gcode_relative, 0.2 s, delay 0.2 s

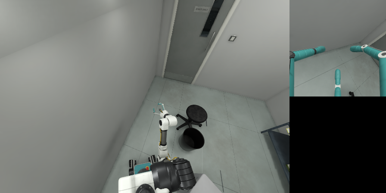R 592 -251 977, 82 15 -56, 18 -98 1, 72, tips 0 -42 200, 37 21 200, -37 21 199. Base. Head -10 52. Camera 66 -18 1903, 60 -10 -79, -17 -99 0

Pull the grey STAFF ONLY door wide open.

G91 G1 X0.0 Y-0.6 Z-0.1
M100 (base) 39.5 -13.2 -0.4
